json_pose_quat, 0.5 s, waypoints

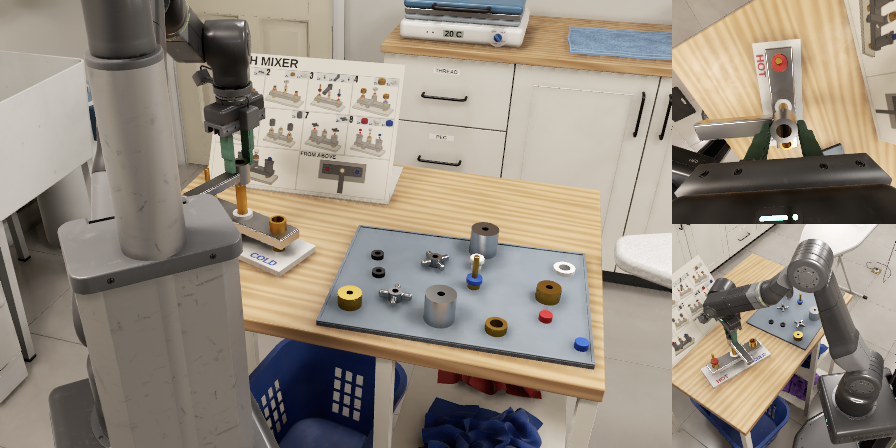R 492 -269 173, -1 0 -100, 48 -88 0, 37. Base. Camera -660 67 737, 78 -36 -51, -42 -91 0
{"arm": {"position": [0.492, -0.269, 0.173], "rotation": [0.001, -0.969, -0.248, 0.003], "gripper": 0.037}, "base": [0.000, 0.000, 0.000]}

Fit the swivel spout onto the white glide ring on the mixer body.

{"arm": {"position": [0.491, -0.268, 0.155], "rotation": [0.003, -0.969, -0.249, 0.003], "gripper": 0.022}}
